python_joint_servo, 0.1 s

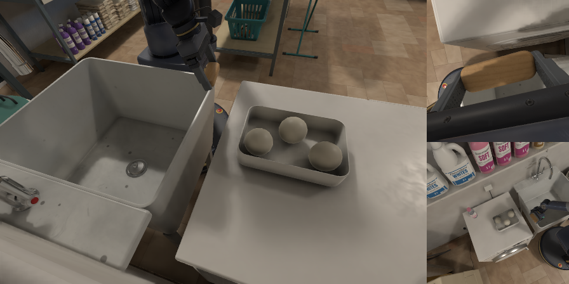R joints -37 22 99 25 50 106, 358 315 391, -3 38 -93, 99 11 1, 94. Torso joints 440. Camera 829 489 732, -57 -22 -79, -31 95 -4
arm.servo_j([-0.644, 0.382, 1.722, 0.436, 0.873, 1.846])
arm.gripper.move(0.094)
torso.move(0.440)

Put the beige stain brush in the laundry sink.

arm.servo_j([-0.514, 0.401, 1.771, 0.468, 0.860, 1.682])
arm.gripper.move(0.084)
